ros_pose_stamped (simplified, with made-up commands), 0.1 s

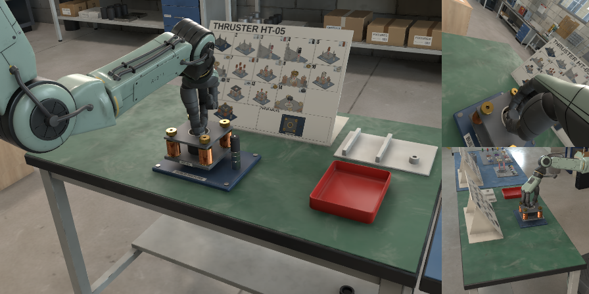R 605 151 109, 0 0 -100, 75 66 0, 20, tips 20 37 148, 31 76 149, 8 77 150, -13 49 72. Base. Camera -22 -589 565, 60 64 -47, 71 -71 -5
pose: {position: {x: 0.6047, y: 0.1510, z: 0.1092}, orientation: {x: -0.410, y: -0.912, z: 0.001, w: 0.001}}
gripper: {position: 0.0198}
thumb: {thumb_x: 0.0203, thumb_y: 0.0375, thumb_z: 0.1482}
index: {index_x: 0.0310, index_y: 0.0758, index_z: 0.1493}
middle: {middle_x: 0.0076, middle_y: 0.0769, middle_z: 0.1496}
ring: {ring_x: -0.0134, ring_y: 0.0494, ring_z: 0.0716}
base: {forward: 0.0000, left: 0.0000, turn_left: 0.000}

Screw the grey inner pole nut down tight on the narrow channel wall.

pose: {position: {x: 0.6050, y: 0.1520, z: 0.1091}, orientation: {x: -0.522, y: -0.853, z: 0.001, w: 0.001}}
gripper: {position: 0.0052}
thumb: {thumb_x: 0.0215, thumb_y: 0.0521, thumb_z: 0.1436}
index: {index_x: 0.0298, index_y: 0.0688, index_z: 0.1473}
middle: {middle_x: 0.0072, middle_y: 0.0690, middle_z: 0.1460}
ring: {ring_x: -0.0134, ring_y: 0.0504, ring_z: 0.0686}
base: {forward: -0.0001, left: 0.0000, turn_left: 0.000}
